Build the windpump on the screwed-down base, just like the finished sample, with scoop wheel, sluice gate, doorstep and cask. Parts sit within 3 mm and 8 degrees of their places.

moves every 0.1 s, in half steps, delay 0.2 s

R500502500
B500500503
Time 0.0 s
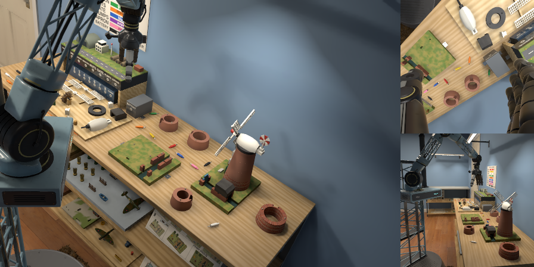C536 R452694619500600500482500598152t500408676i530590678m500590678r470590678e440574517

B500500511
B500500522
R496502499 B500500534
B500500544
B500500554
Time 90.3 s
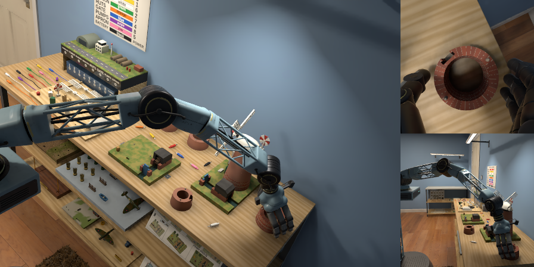C536 R621769502535593513540498408135t500420676i530578678m500578678r470578678e493656484

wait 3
Rt500504500i500496500m500496500r500496500
Rt500507500i500493500m500493500r500493500
Rt500510500i500490500m500490500r500490500
Rt500510500i500489500m500489500r500489500
Ri500489500m500488500r500489500
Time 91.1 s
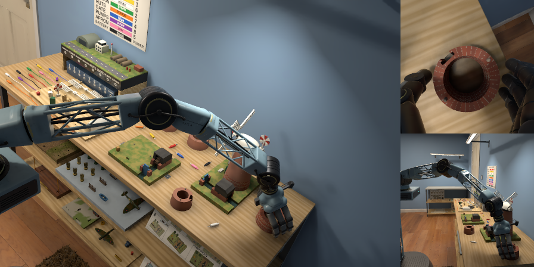C536 R621769502535593513540498408126t500425676i530573678m500574678r470573678e493657484

Rt500506500i500489500m500488500r500488500
Rt500505500i500495500m500494500r500494500
Rt500493500i500495500m500501500r500495500
Rt500502500m500496500
Rt500516501i500491500m500489500r500491500
Rt500530500i500486500m500483500r500485500
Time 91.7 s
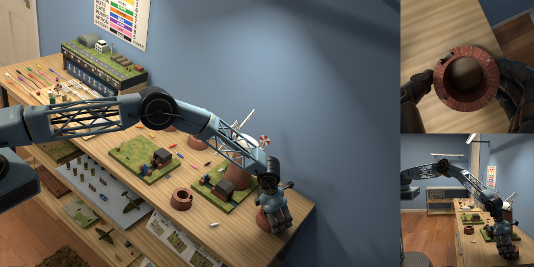C536 R621769502535593514540498408109t500431676i530559678m500563678r470559678e493657484

Rt500532499i500486499m500482500r500484499
Rt500535498i500483499m500476500r500479499
Rt500535497m500476499
Rt500533498
Rt500531498i500486499m500479499r500482499
Rt500529499i500487499m500481500r500483499
Rt500527499i500488499r500484499
Rt500526499i500489499m500482499r500485499
Rt500525500m500483500
R501504502t500524500i500490500
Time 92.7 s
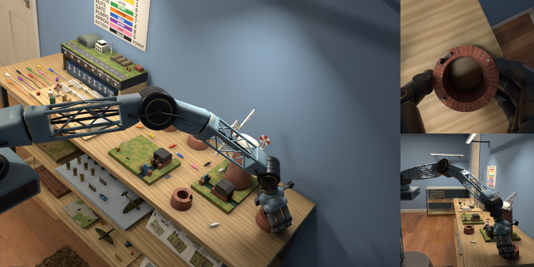C536 R621769502535593513540498408105t500432676i530554678m500561678r470556678e493657484

Rr500486500
Rt500523500i500491500m500484500
Rr500487500
R500502500
R500500500
R500496500
R500486500
R500476500
R500468500
R500466500
R500470500
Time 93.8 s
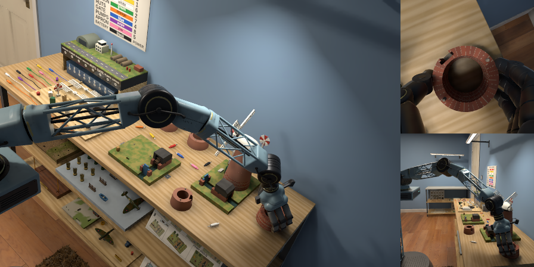C536 R621766502535593513540498408105t500432676i530554678m500561678r470556678e493655485

R497478499
hold
R500496500
hold
hold
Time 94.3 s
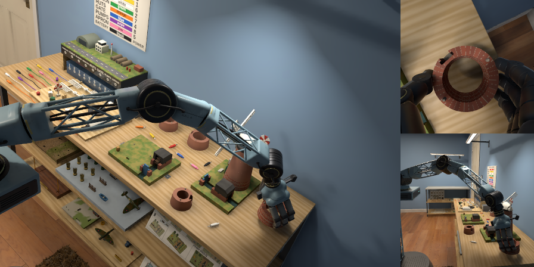C536 R620761502535593513540498408105t500432676i530554678m500561678r470556678e491651485

R498488501500496500500
R496472501500492500500
R492450503502486499500
R489432506500480500500
R486408507500472500500
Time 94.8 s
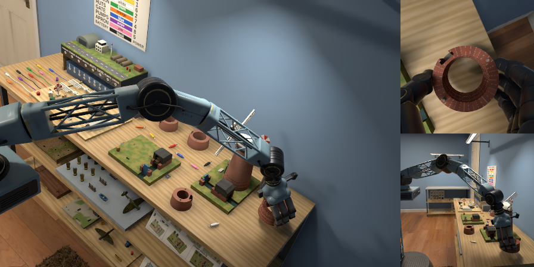C536 R620757502535593515543498410105t500432676i530554678m500561678r470556678e491649484

R482390510500466500500
R478376510500464500500
R476374510501462502500
R475372513501460502500
R473374514501460502500
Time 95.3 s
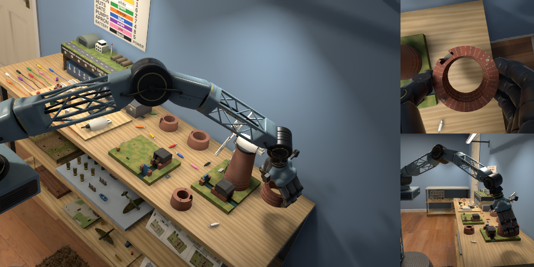C536 R616732505531592523565497424105t500432676i530554678m500561678r470556678e487633478

R467374516501460502500
R463376521501460502500
R459378523501460502500
R455380524501460502500
R450386528501462502500
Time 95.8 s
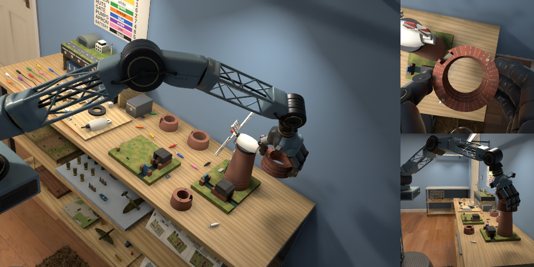C536 R608700509521592532587497452105t500432676i530554678m500561678r470556678e482618472

R445390532501460502500
R435406538499460503500
R426422543499460503500
R412446550501460502500e457452515
R403462555501460502500e450446515
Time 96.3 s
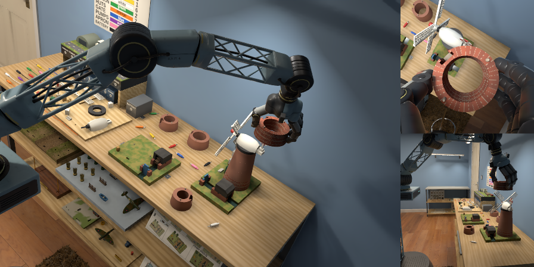C536 R594672517508593537599497484105t500432676i530554678m500561678r470556678e475607469

R394482560499460503500
R389492564499460503500
R386502563499462503500
R385504566501462502500
R388512562501460502500
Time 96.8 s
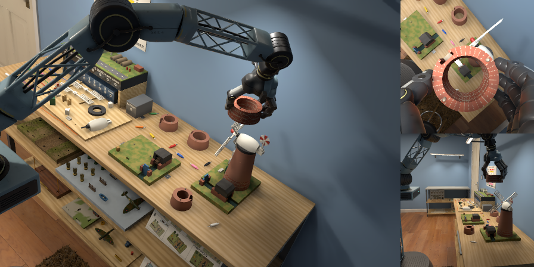C536 R568666531495593537598498519105t500432676i530554678m500561678r470556678e462593473

R390522562499460503500
R396536560499460503500
R400546558499460503500
R405562555499460503500
R410572551500462500500
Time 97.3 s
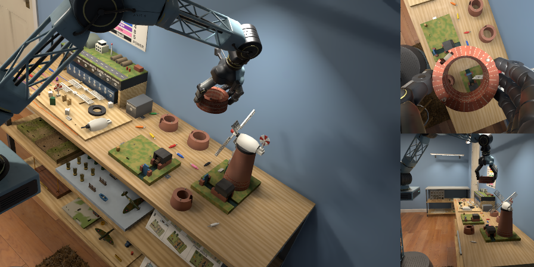C536 R540671547483593533586498551105t500432676i530554678m500561678r470556678e450584476

R412580550500462500500
R415582549500462500500
R417588548500462500500
R421592547500462500500
R422594544498462501500
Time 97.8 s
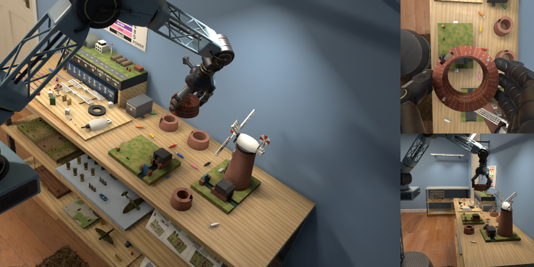C536 R517690560473593525563498577105t500432676i530554678m500561678r470556678e447584482

R426596543498462501500
R429602540500462500500
R433604538502460499500
R440608536500462500500
R445612532500462500500
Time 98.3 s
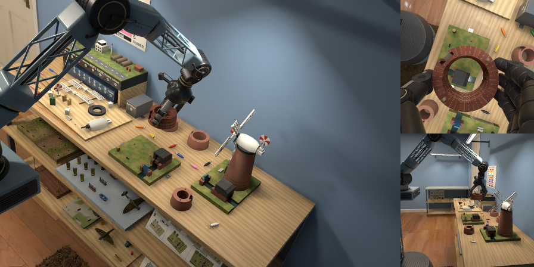C536 R497716570466593513533499594105t500432676i530554678m500561678r470556678e451591492

R452614527500462500500
R459610523500464500500
R469600519500470500500
R474588516501474497500
R482570510501482497500
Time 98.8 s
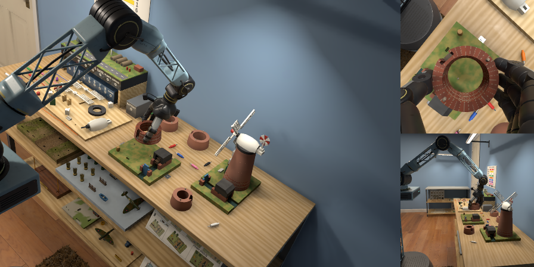C536 R485744577463593501500499600105t500432676i530554678m500561678r470556678e457606505

R487550507502488499500
R497532503
R500518500
R499508498499500498500
R499506498
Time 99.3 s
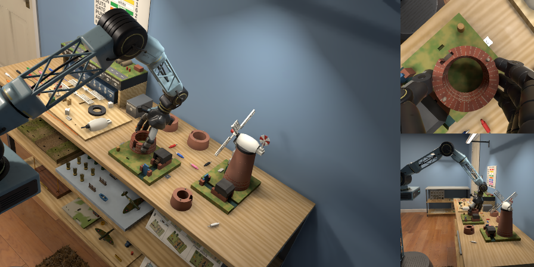C536 R481759580463593497488498599105t500432676i530554678m500561678r470556678e461616512

hold
hold
R500500500
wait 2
R500502500
R500504500
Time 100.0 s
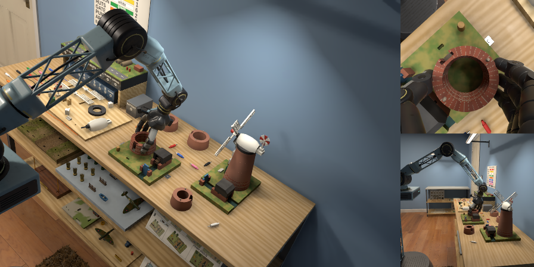C536 R481760579464593497488499599105t500432676i530554678m500561678r470556678e461617512

R499506498
R499508498
R499510498
R498512501503500501500
R498512501
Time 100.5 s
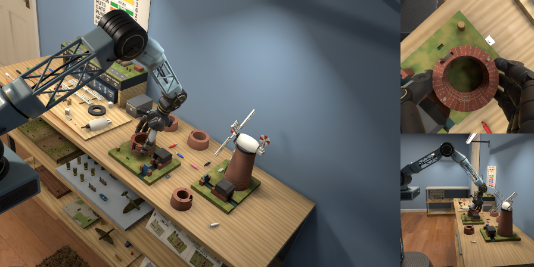C536 R481761579464593496488499599105t500432676i530554678m500561678r470556678e461617512

R499510498
R500508500
R500510500
R500510500
R500506500
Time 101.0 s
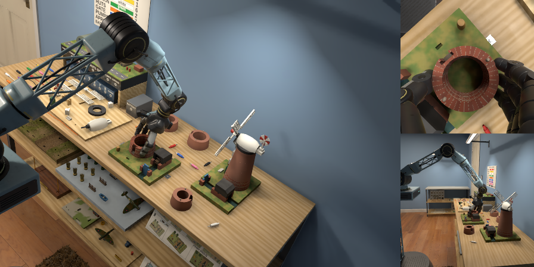C536 R481763579463593497488498599105t500432676i530554678m500561678r470556678e462619512

R500502500
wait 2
R498504501t500512501i500495500m500492500r500493500
Rt500499500i500499500m500500501r500499500
Ri500501500m500501500r500501500
Rm500501500
Rt500501500i500502500m500501500r500501500
Rt500499500m500501500r500502500
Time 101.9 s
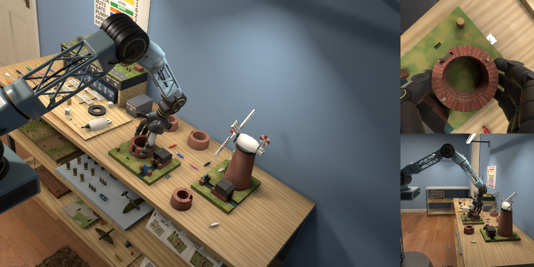C536 R481765579463593497488498599109t500430676i530555678m500562678r470557678e463620513

R500502500t500496500i500506500m500505500r500506500
Rt500494500i500512500m500508500r500512500
Rt500493500i500515500m500510500r500513500
Rt500493500i500514500m500510500r500512500
Rt500497500m500506500
Rt500500501m500502500r500503500
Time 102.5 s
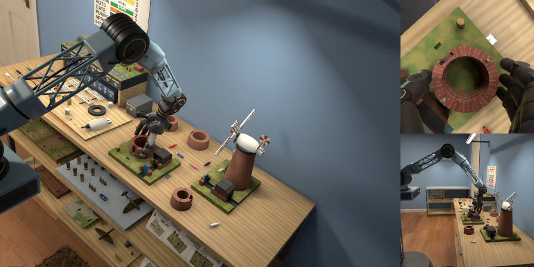C536 R481765579463593497488498599124t500424676i530568678m500571678r470570678e463620513

Rt500501500m500499500
Rt500501500
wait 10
R500498500
R500492500
R498480501
R496468501
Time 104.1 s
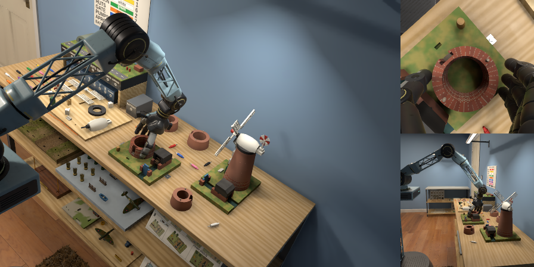C536 R481764579463593497488498599127t500424676i530574678m500574678r470574678e463620513

R495458504e472458493
R492456507e470458494
R489460510e474462492
R488470508e480468492
R492482507e485476495
